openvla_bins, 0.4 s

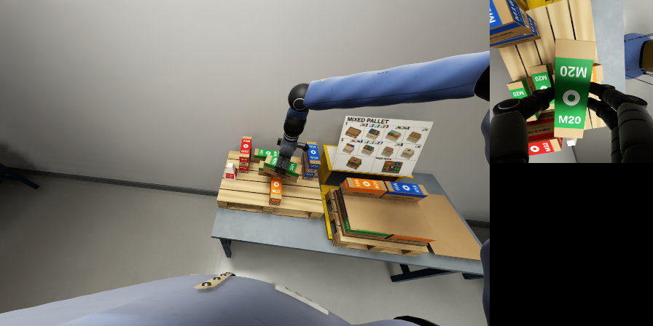R 191 6 856, 0 63 78, -40 71 -58, 52, tips 0 -37 176, 15 37 178, -15 37 178. Base. Camera 996, 0 -64 -77

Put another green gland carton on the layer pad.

201 143 106 128 151 156 61 128 128 128 128 128 128 128 128 128 128 128 128
